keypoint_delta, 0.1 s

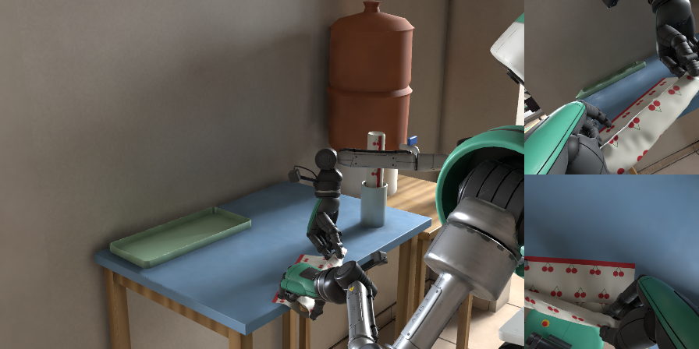R 155 642 1369, 39 65 -65, -49 75 45, 2, tips 15 33 125, 17 56 127, 6 44 66, -10 41 59, -22 41 54. L 67 671 1225, -17 87 46, 67 44 -60, 48, tips 15 -4 124, 15 -91 126, 7 -43 74, -10 -41 66, -22 -40 59. Base. Camera 665, 0 31 95, 100 1 0

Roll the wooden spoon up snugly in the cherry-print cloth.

R500500501497504500502497496t501509498i501490496m500500500r499500500l500500500 L494497505506500496512511491t500494500i500503500m500500499r500500499l501500499
